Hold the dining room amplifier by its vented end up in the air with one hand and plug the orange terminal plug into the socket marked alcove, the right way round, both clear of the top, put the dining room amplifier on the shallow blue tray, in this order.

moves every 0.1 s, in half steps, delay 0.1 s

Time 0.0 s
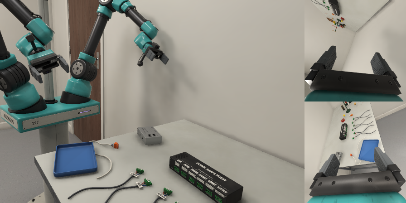C515 R413535464569543442428530437094 L514527564552544427573521564094

hold
R510504501501500503500 L497502497503502497500
R524510504504502506500 L491506490509506493500
R548522508509504510500 L483514483518512485500
R573534511514504514500 L473522475530518477500
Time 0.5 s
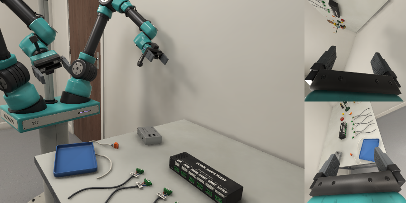C515 R418538464567547442426529439094 L512528562551546427577512562094

R588540514515506518500 L466528469535520472500
R590542515517506519500 L465528468538522471500
R592544516517506519500 L466530469537526473500
R590546515517506519500 L465530466537528473500
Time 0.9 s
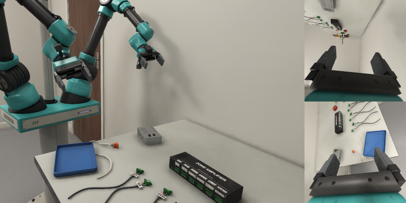C515 R435546467558561445420526445094 L505533556550554432585483550094

R586544516516504516500 L468530472536526477500
R578540513516504516500 L470530477535522479500
R574538513514504515500 L473530480535522480500
R578542513514506515500 L471530475534528482500
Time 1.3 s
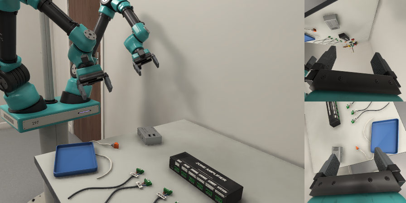C515 R455556471545575451414520452094 L498541550549563440586455522094

R584548515516506516500 L465530468534534482500
R586552516517506517500 L465530466536536483500
R586552514516506516500 L466530469536536483500
R586554514516504516500 L470534472535536485500
